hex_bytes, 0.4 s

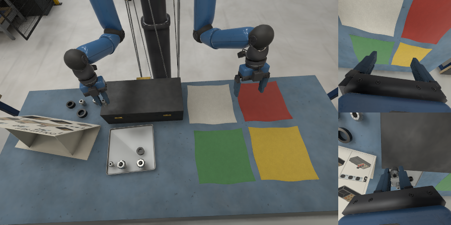R -334 610 380, 8 98 -20, 94 -1 34, 25. L 323 560 388, 14 94 -31, 99 -11 10, 94. Base. Camera 788, -3 89 46, 100 4 0

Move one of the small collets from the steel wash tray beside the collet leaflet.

BDB5F77548787FEA5CFF6800800800800800800000800800800
